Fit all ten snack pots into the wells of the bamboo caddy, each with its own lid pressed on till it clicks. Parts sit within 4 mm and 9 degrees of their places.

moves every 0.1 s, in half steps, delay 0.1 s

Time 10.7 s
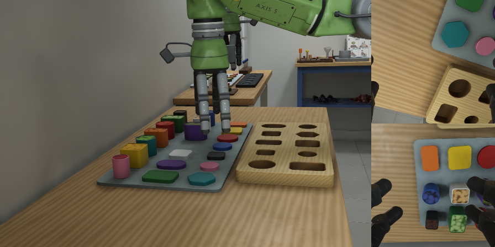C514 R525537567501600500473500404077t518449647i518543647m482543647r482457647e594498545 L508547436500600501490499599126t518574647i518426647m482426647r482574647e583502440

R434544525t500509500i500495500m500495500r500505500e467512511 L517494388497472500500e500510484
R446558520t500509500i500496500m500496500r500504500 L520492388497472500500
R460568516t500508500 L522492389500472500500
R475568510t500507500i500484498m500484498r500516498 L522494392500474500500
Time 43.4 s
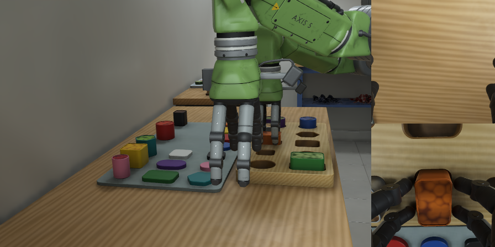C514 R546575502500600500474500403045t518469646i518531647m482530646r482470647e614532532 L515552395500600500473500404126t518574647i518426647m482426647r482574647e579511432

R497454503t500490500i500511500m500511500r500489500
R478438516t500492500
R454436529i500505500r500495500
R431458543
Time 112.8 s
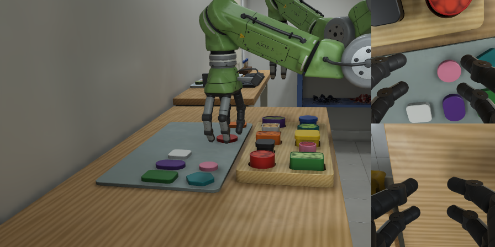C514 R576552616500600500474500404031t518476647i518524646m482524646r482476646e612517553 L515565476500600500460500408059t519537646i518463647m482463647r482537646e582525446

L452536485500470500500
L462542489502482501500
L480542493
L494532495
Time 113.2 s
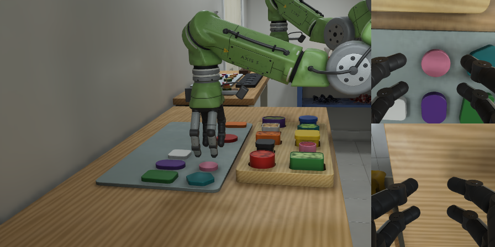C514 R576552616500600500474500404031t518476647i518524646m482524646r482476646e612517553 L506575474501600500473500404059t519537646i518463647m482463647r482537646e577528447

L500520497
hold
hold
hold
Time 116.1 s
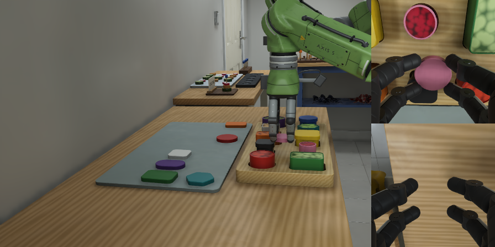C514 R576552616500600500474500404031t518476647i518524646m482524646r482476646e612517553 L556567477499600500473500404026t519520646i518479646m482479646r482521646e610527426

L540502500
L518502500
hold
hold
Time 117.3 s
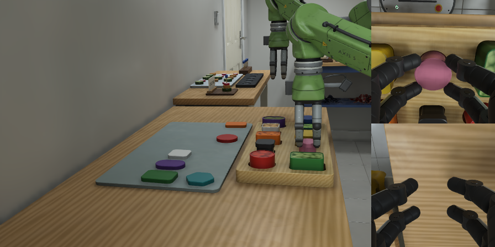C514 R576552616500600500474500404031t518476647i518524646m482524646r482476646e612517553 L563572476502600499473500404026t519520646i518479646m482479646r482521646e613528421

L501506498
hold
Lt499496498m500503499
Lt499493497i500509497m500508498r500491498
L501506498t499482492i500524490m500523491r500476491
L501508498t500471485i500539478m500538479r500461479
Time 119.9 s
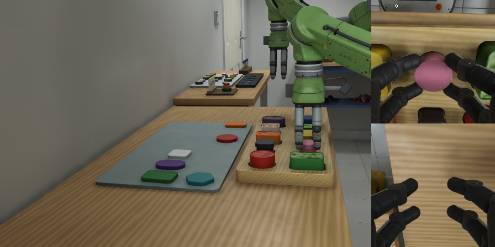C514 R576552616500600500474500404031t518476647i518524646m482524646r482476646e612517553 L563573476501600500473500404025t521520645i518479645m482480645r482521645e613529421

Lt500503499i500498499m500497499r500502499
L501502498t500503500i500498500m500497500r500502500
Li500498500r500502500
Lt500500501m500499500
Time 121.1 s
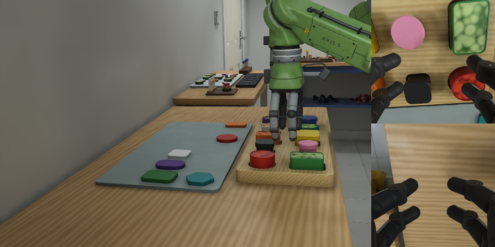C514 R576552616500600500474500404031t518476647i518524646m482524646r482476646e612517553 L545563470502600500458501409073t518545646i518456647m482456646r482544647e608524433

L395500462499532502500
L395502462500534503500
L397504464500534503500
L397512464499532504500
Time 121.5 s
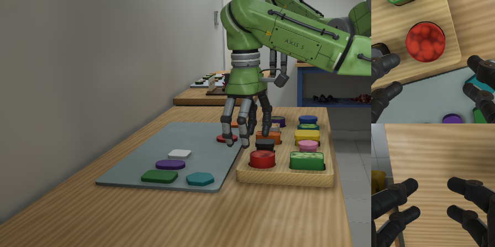C514 R576552616500600500474500404031t518476647i518524646m482524646r482476646e612517553 L520564461502600500435501424074t518545646i518456647m482455646r482545647e593522441

L399522464499530504500
L411538468500522503500
L429550476500512503500
L458548485
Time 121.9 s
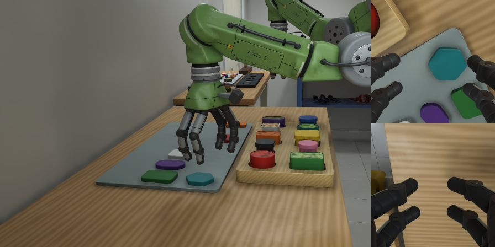C514 R576552616500600500474500404031t518476647i518524646m482524646r482476646e612517553 L503572455501600500425501434074t518545646i518456647m482455646r482545647e577524443

L482538493
L497520497
hold
L502500501
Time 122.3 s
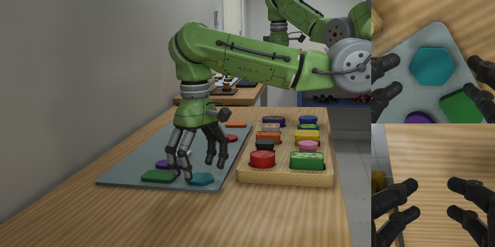C514 R576552616500600500474500404031t518476647i518524646m482524646r482476646e612517553 L501576454500600500425500434074t518545646i518456647m482455646r482545647e576526443

hold
hold
hold
L503514500t500494500i500506500m500506500r500495500
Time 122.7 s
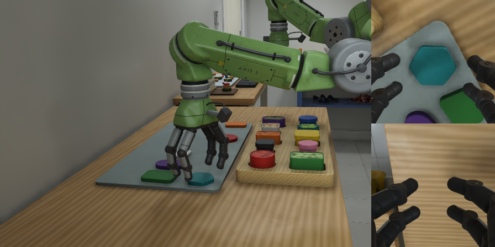C514 R576552616500600500474500404031t518476647i518524646m482524646r482476646e612517553 L500577455500600500425500434074t518545646i518456647m482455646r482545647e576526443

L503526500t500489500i500511500m500512500r500489500
L501524498t500488500i500512500m500512500r500488500
L500518500t500488500i500512500m500512500r500488500
Lt500488500i500512500m500512500r500488500
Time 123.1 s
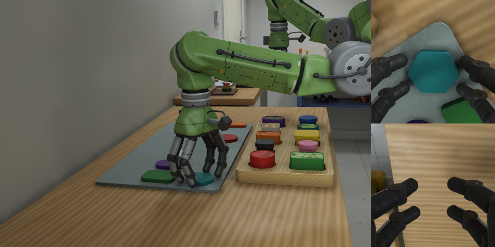C514 R576552616500600500474500404031t518476647i518524646m482524646r482476646e612517553 L500581455500600500425500434048t518531647i518467646m482468646r482533647e576527443

L504508498t500488500i500512500m500512500r500488500
Lt500499500i500504500m500503500r500496500
L503508497t500497499i500505499m500505499r500499499
L503506497t500496498i500506498r500498498
L504502498t500494498
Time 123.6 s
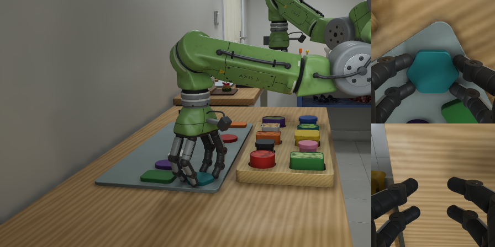C514 R576552616500600500474500404031t518476647i518524646m482524646r482476646e612517553 L500581455500600500425500434043t518529647i518470647m482472647r482528647e576527443

L510484503t500495498i500505499r500497499
L519462511
L540448530
L565450550
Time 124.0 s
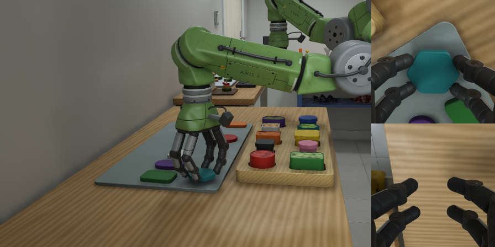C514 R576552616500600500474500404031t518476647i518524646m482524646r482476646e612517553 L503576457500600500425500434042t519529646i518471646m482472646r482528646e579526444

L576462562500498500500
L579474568
L580484569500498497500
L582488568
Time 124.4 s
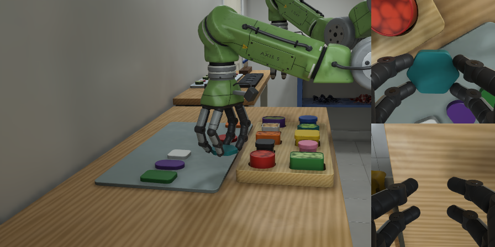C514 R576552616500600500474500404031t518476647i518524646m482524646r482476646e612517553 L519569471499600499426499433042t519529646i518471646m482472647r482528646e590525443

L582494568501498498500
L583496569
L585498570501498498500
L585500570501496498500
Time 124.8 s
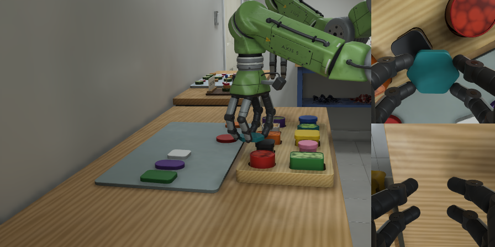C514 R576552616500600500474500404031t518476647i518524646m482524646r482476646e612517553 L536567486499600499426499432042t519529646i518471646m482472647r482528646e595526440

L583500569
L583500569503498497500
L583500569503498497500
L583500569501498498500
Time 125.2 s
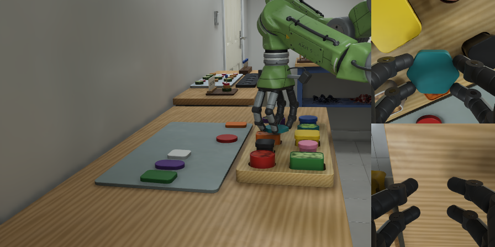C514 R576552616500600500474500404031t518476647i518524646m482524646r482476646e612517553 L554567501500600499428499431042t519529646i518471646m482472647r482528646e595528441

L580500566501498498500
L574500561
L554500544
L536500529
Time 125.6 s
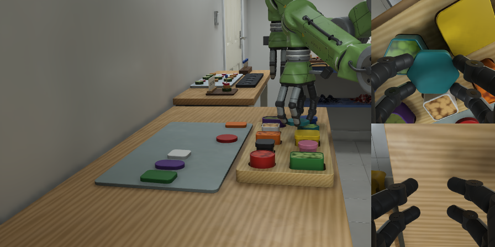C514 R576552616500600500474500404031t518476647i518524646m482524646r482476646e612517553 L570567515499600499429499430042t519529646i518471646m482472647r482528646e593529447

L516500512
L507500501
hold
hold
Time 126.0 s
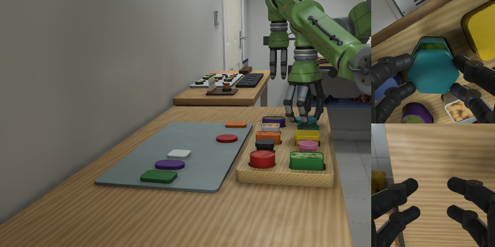C514 R576552616500600500474500404031t518476647i518524646m482524646r482476646e612517553 L573568518500600499429500430042t519529646i518471646m482472647r482528646e593529448

L507502492
L513504488503502500500
L512512489m500505498r500498500
L505518494500500500500
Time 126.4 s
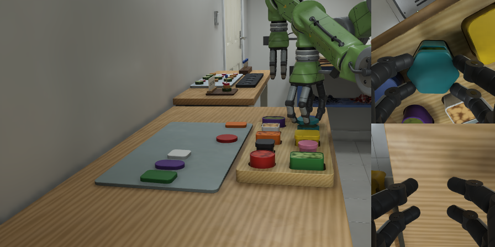C514 R576552616500600500474500404031t518476647i518524646m482524646r482476646e612517553 L575569517500600501428501430042t519529646i518471646m482472646r482528646e594530445

L503518497
L501516498
L501510498
hold
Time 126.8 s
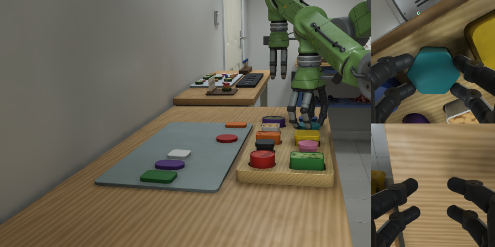C514 R576552616500600500474500404031t518476647i518524646m482524646r482476646e612517553 L575572516500600500428501430042t519529646i518471646m482472645r482529646e594532445

hold
Lt500486497i501516496m501516496r501485497
L500506497t500474491i501533487m501533487r501468488
L500512497t500464483i500546475m500546475r501454476
L501518496i501546475
L501522496
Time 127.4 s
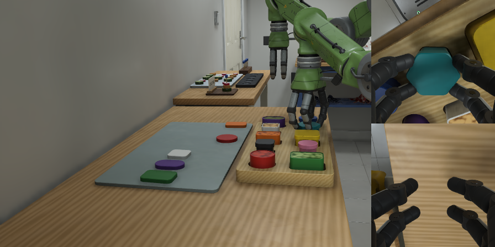C514 R576552616500600500474500404031t518476647i518524646m482524646r482476646e612517553 L575573517500600501428501430038t520526645i518473645m482474645r482526645e594532445

L501526496t498467484m500544476r500456476
hold
L501520496
L501506496
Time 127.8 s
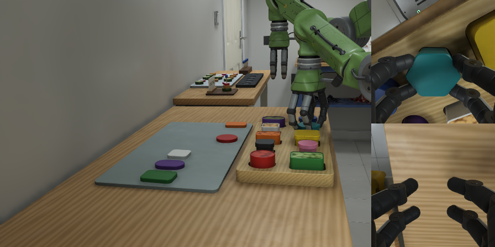C514 R576552616500600500474500404031t518476647i518524646m482524646r482476646e612517553 L575573517500600501428501430037t520526645i518473645m482474644r482526645e594532445

L501492496
L500480500495500496500
L499472502494500492500
L498480499
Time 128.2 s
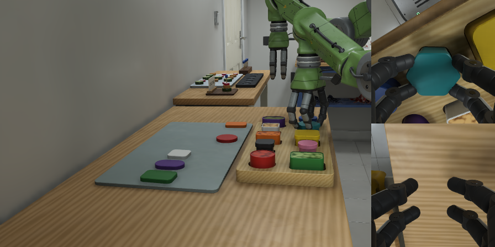C514 R576552616500600500474500404031t518476647i518524646m482524646r482476646e612517553 L575570517502600498428500430038t520526645i518473645m482474644r482526645e593530447

L500492497498500499500
hold
hold
L504506495505502504500t499474490i500536485m500535485r500465485
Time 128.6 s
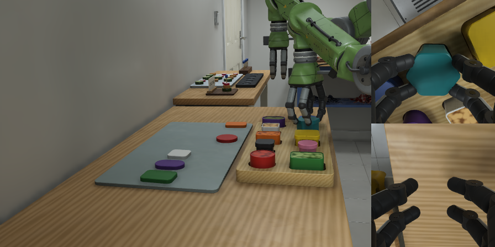C514 R576552616500600500474500404031t518476647i518524646m482524646r482476646e612517553 L574569517504600497428501430038t520526645i518473645m482474644r482526645e593529448

L505512494506504508500t500491498i500513497m500513497r500487497
L504514493t500501500i500500501m500500501r500500501
L501514496t500501500i500499500m500499500r500501500e503502490
L503510497502500501500t500501499i500499499m500499499r500501499e501500493
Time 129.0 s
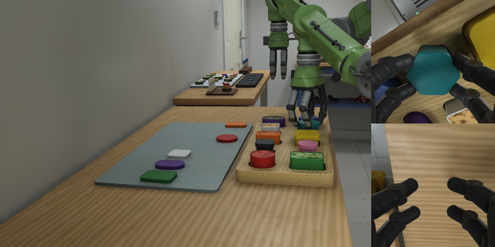C514 R576552616500600500474500404031t518476647i518524646m482524646r482476646e612517553 L575571516500600500427500431042t520528646i518471646m482472646r482528646e594531445

L503506497t500501499i500499499m500499499r500501499e501500496
Lt500503500i500497500m500497500r500503500
Lt499503500i500497500m500497500r500503500
Li500498500
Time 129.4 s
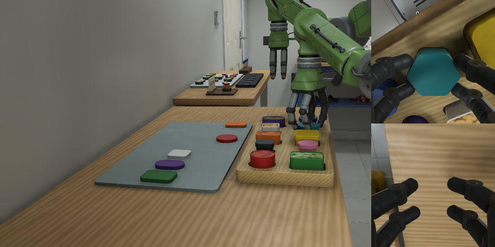C514 R576552616500600500474500404031t518476647i518524646m482524646r482476646e612517553 L575573516500600500427500431046t520531645i518469645m482470645r482531646e594531445

hold
L501496498t500503501i500497501m500496501r500504501
L500480497t500509501i500491501m500490501r500509501
L496460499t499514501i500486501m500485501r500514501
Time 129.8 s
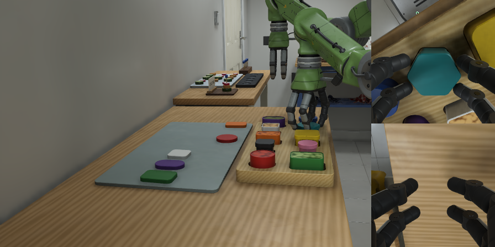C514 R576552616500600500474500404031t518476647i518524646m482524646r482476646e612517553 L575571516500600500427500432055t519535646i518465646m482465646r482535646e594530445

L476444503500496500500
L452438509500488500500r500508500
L428458517500478500500
L411484521500470500500
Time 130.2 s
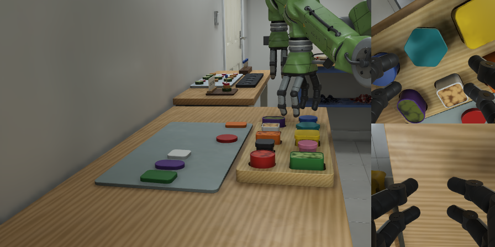C514 R576552616500600500474500404031t518476647i518524646m482524646r482476646e612517553 L565560519500600500434500425077t518546646i518454647m482454646r482547647e591524451

L405498521500466500500
L402502521500466500500
L404506523499466502500
L405512521500466503500
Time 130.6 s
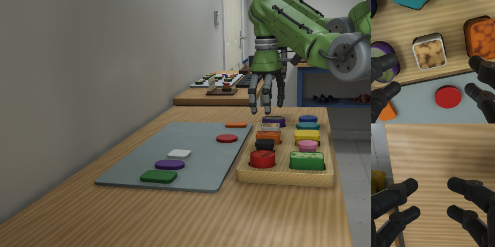C514 R576552616500600500474500404031t518476647i518524646m482524646r482476646e612517553 L544561524501600499454500411077t518547646i518453647m482453646r482547647e582523462

L409522520502468501500
L415534519502472501500
L432550515500482503500
L452560509
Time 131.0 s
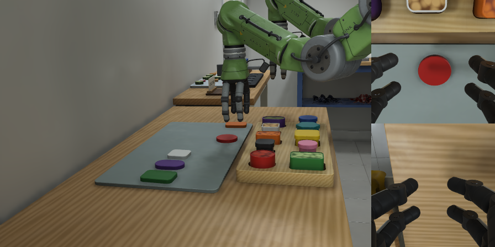C514 R576552616500600500474500404031t518476647i518524646m482524646r482476646e612517553 L524570528501600499473499404077t518547646i518453647m482453646r482547647e571525470

L475552505
L493534502503500503500
L501518498
hold
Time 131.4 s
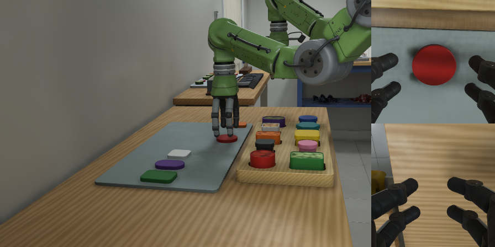C514 R576552616500600500474500404031t518476647i518524646m482524646r482476646e612517553 L522577529500600500473500404077t518547646i518453647m482453646r482547647e570527471

hold
hold
L500514497t500497500i500503500m500503500r500497500
L498526496t500491500i500509500m500509500r500492500
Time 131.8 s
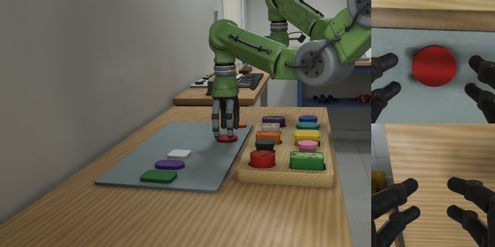C514 R576552616500600500474500404031t518476647i518524646m482524646r482476646e612517553 L522578529500600500473500404077t518546646i518454647m482454646r482547647e570527470

L500524497t500487500i500512500m500513500r500488500
L501516498t500488500i500512500m500512500r500488500
L503510497t500489500i500512500m500512500r500488500
Lt500489500i500512500m500512500r500488500
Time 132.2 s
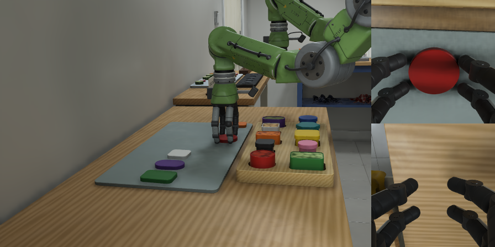C514 R576552616500600500474500404031t518476647i518524646m482524646r482476646e612517553 L521581529500600500473500404051t518532646i518465646m482467646r482536646e570528470

Lt500496500i500512500m500510500r500488500
Li500502500m500503500r500499500
L501506496t500496498i500505498m500506498r500499499
L502502494t500494498m500505498
